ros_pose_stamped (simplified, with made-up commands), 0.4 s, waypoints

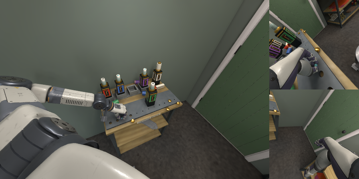R 427 -456 270, 0 0 -100, 100 0 0, 96, tips 15 -12 123, 21 106 124, 4 106 125, -13 107 122, -28 104 102. L 365 304 30, 0 0 -100, -71 71 0, 6, tips 15 -35 125, 24 -56 126, 6 -57 126, -10 -40 64, -21 -39 58. Base. Head 32 44. Camera 119 44 642, 61 38 -69, 53 -85 0
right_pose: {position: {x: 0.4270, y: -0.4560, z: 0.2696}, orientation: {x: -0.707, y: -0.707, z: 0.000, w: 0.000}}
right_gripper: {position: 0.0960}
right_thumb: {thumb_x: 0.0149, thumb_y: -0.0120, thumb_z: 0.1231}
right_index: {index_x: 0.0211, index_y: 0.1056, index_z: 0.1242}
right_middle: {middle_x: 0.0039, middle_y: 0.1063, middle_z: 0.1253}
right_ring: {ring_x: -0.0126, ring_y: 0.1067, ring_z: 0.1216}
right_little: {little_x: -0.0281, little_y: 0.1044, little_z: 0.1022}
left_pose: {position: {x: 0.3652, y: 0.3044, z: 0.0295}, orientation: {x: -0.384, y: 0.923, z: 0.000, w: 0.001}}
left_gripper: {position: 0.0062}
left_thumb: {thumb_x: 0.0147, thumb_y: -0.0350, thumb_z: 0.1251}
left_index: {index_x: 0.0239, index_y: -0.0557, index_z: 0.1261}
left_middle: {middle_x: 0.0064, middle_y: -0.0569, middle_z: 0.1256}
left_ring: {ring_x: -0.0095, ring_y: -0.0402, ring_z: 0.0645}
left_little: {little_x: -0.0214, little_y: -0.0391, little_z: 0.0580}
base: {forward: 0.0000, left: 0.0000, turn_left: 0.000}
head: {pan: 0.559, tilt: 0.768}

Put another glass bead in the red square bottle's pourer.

right_pose: {position: {x: 0.4272, y: -0.4560, z: 0.2696}, orientation: {x: -0.707, y: -0.707, z: 0.000, w: 0.000}}
left_pose: {position: {x: 0.3671, y: 0.3091, z: 0.0535}, orientation: {x: -0.385, y: 0.923, z: 0.001, w: 0.001}}
left_gripper: {position: 0.0000}
left_thumb: {thumb_x: 0.0153, thumb_y: -0.0410, thumb_z: 0.1235}
left_index: {index_x: 0.0232, index_y: -0.0528, index_z: 0.1252}
left_middle: {middle_x: 0.0063, middle_y: -0.0551, middle_z: 0.1248}
left_ring: {ring_x: -0.0095, ring_y: -0.0402, ring_z: 0.0634}
left_little: {little_x: -0.0212, little_y: -0.0391, little_z: 0.0579}
